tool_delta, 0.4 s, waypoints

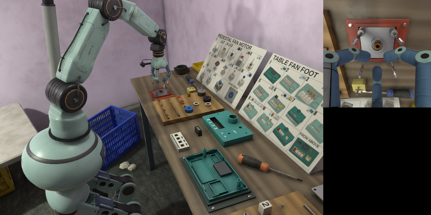R -61 555 1246, -4 100 -1, 23 2 97, 25, tips 0 -21 133, 18 10 133, -18 10 133. Base. Camera 633, -5 50 87, 100 9 0

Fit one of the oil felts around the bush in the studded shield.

R455474469500500500513t500494500i505503500m494504500
